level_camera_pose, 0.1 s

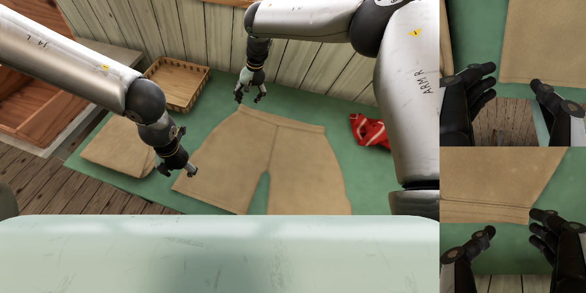R 122 526 536, 0 100 -1, -96 0 27, 49, tips 0 -35 145, 23 32 147, 0 32 147, -23 32 147. L -132 528 208, 0 100 -1, 95 0 -32, 50, tips 0 35 145, 23 -32 146, 0 -32 146, -23 -32 146. Base. Head 0 60. Camera 621, 0 87 49, 100 0 0
R530631384500600499404500527049t500500500i500500500m500500500r500500500 L467632302500600499595500468050t500500500i500500500m500500500r500500500 B500500500 E500500

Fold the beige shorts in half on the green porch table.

R530638385500600499405500530050i500501500m500501500r500501500 L467637301500600500594500465050t500499500
